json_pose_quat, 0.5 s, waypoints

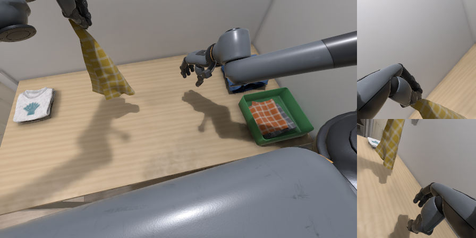R 498 -175 195, 0 4 -100, 89 45 2, 44, tips 17 17 124, 26 77 125, 6 77 125, -15 78 121. L 557 101 422, 18 -7 -98, -94 28 -20, 0, tips 16 -39 123, 23 -47 124, 6 -52 125, -13 -48 121. Base. Camera 111 -17 667, 44 -12 -89, -26 -96 0
{"right": {"position": [0.498, -0.175, 0.195], "rotation": [0.010, -0.526, -0.851, -0.018], "gripper": 0.044, "thumb": [0.017, 0.017, 0.124], "index": [0.026, 0.077, 0.125], "middle": [0.006, 0.077, 0.125], "ring": [-0.015, 0.078, 0.121]}, "left": {"position": [0.557, 0.101, 0.422], "rotation": [0.055, -0.595, 0.798, -0.082], "gripper": 0.000, "thumb": [0.016, -0.039, 0.123], "index": [0.023, -0.047, 0.124], "middle": [0.006, -0.052, 0.125], "ring": [-0.013, -0.048, 0.121]}, "base": [0.000, 0.000, 0.000]}

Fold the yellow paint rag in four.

{"right": {"position": [0.490, -0.163, 0.196], "rotation": [0.056, -0.597, -0.797, -0.070], "gripper": 0.031, "thumb": [0.017, 0.020, 0.124], "index": [0.026, 0.071, 0.125], "middle": [0.006, 0.072, 0.125], "ring": [-0.015, 0.074, 0.121]}, "left": {"position": [0.556, 0.100, 0.422], "rotation": [0.053, -0.683, 0.726, -0.064], "thumb": [0.020, -0.065, 0.112], "index": [0.022, -0.033, 0.117], "middle": [0.006, -0.042, 0.120], "ring": [-0.012, -0.049, 0.121]}}
